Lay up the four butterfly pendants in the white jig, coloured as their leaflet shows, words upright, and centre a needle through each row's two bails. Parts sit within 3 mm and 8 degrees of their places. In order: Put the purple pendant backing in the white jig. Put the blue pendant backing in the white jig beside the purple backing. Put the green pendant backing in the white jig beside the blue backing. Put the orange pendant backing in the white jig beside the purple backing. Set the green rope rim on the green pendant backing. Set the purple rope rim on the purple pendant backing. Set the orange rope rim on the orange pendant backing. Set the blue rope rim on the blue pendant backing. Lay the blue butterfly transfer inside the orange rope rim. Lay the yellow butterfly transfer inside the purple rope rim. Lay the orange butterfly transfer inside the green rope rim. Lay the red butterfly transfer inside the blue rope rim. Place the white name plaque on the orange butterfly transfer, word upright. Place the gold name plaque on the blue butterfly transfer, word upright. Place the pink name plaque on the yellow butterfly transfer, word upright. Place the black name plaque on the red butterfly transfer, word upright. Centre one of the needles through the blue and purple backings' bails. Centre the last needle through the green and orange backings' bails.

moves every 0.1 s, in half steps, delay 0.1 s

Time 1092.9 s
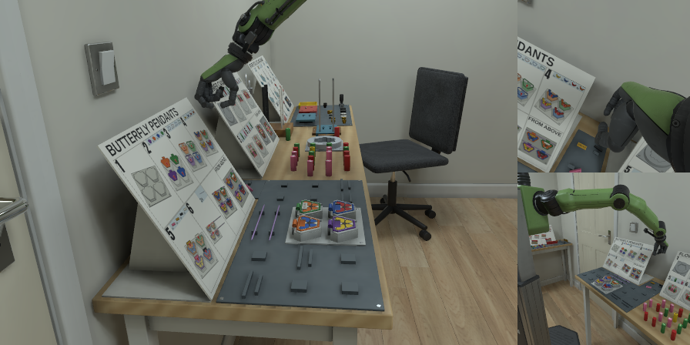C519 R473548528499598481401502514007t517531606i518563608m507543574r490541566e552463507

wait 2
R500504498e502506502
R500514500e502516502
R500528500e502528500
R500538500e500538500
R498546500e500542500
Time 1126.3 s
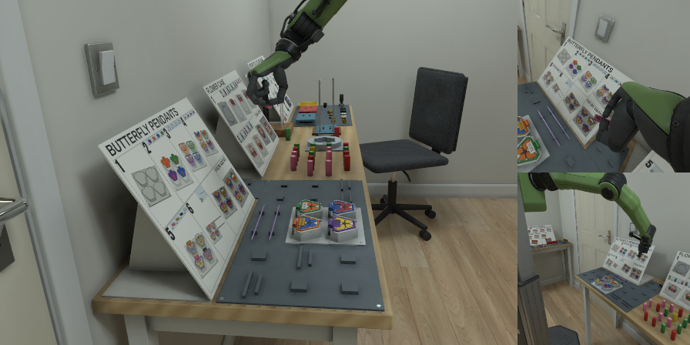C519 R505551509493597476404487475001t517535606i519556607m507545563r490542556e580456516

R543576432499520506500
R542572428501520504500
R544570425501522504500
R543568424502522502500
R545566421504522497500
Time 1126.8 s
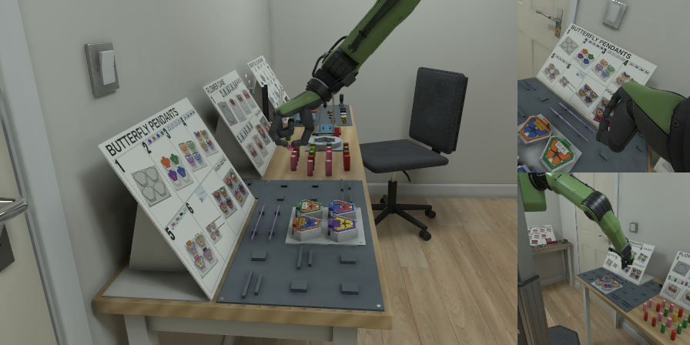C519 R517570490484596479402483495001t517535606i519556607m507545563r490542556e599477509

R545564421503522493500
R546560419502520489500
R546556419501518487500
R546550419503516485500
R545544421501514484500
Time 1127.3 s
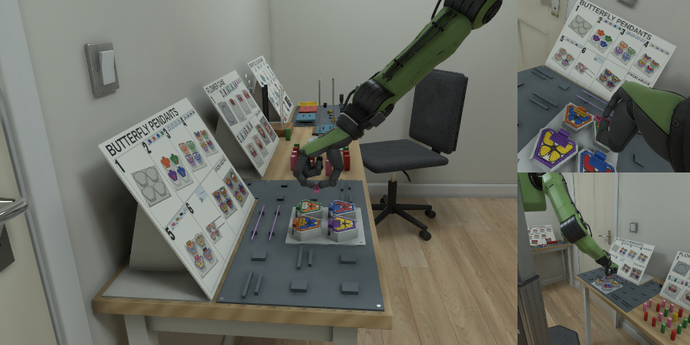C519 R529587469490598484401492512001t517535606i519556607m507545563r490542556e614497491

R537532435499510486500
R529522453500506490500
R517510474501502494500
hold
hold
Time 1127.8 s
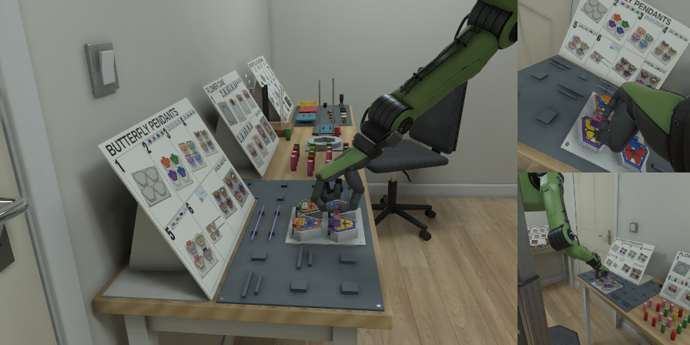C519 R535592458497599484402500517001t517535606i519556607m507545563r490542556e618504482

hold
R502500500
hold
R502502502
hold
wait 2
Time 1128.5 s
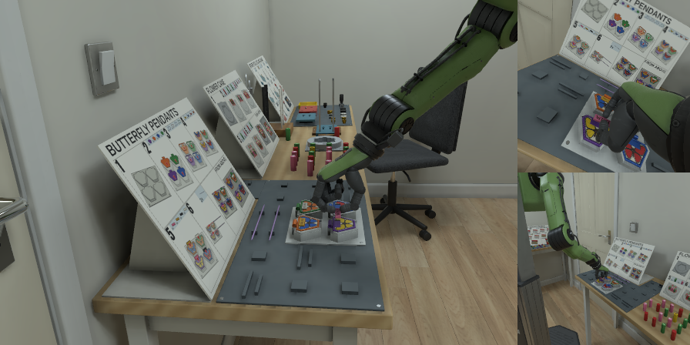C519 R535592458497599484402500517001t517535606i519556607m507545563r490542556e619504482

R500502500t500504499i501495497r500501500e501504504
R500510500e501512504
R500514500e500516502
R500510500e500512500
hold
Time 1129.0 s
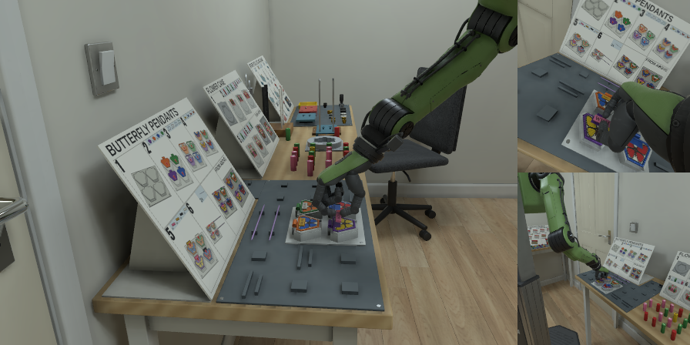C519 R535594458497599484402500517001t517534607i519555606m507545563r490543556e619506482

hold
hold
Rt501505497i501497499
hold
hold
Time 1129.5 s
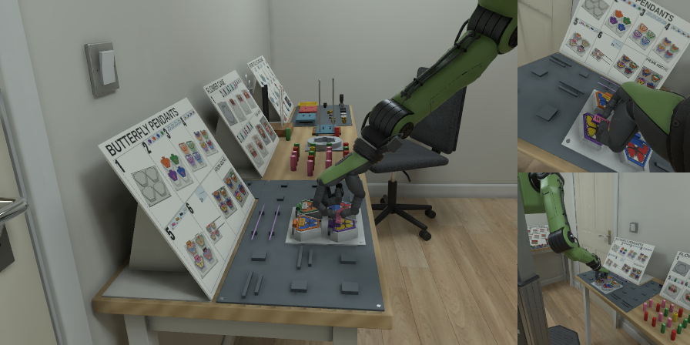C519 R535594458497599484402500517001t517534607i519555606m507545563r490543556e619506482

hold
hold
R500506500498502500500
R498510498
R498510498
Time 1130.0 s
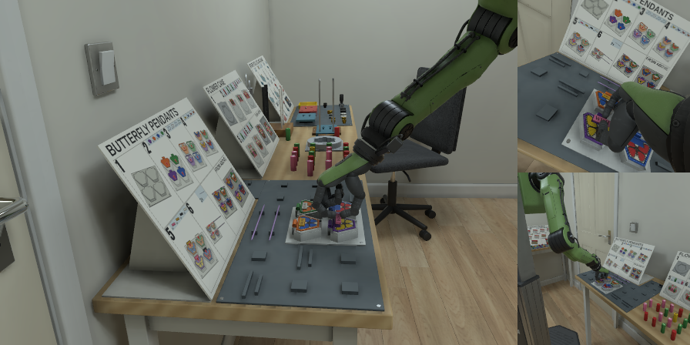C519 R535596458497599483402500518001t518534607i520555607m507545563r490543556e619507481

R498508500
hold
hold
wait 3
R498498498
hold
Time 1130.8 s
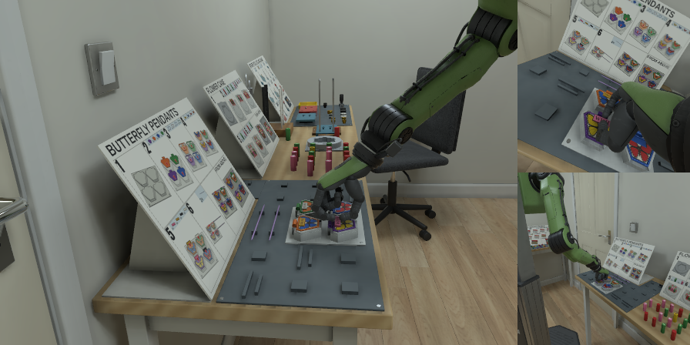C519 R535597458497599483402500518001t518534607i520555607m507545563r490543556e618507481

hold
Rt501505497i500497499
hold
Rt501504498i500498500
Rt500501499i500499499
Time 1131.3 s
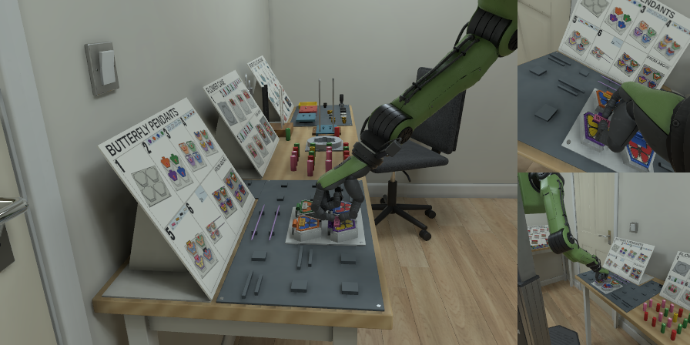C519 R535596458497599483402500518001t518534606i519556608m507545563r490543556e618507481

Rt499499500i500500499
Rt499497500i500502499
Rt500496501i500503500
Rt500498500i500504500m500499503r500499502
Ri499504500m500499506r500499505
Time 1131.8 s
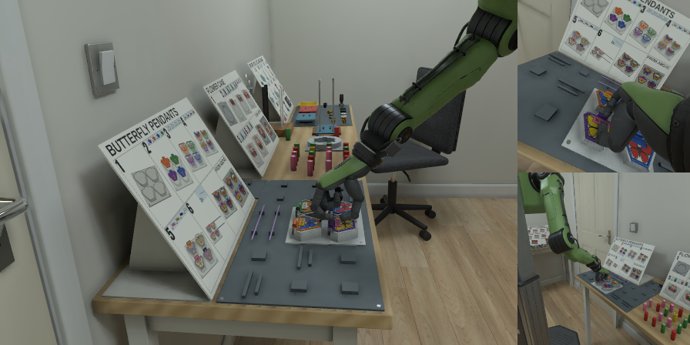C519 R535596458497599483402500518006t518531607i519559607m507545564r490543556e618507481

Rt500501500i499503501m500498507r500499505
Rm499500506r500499505
Rt500501500m499500505r500499505
Rm500500502r500499504
Rt500498500i500502500m500500502r500499503
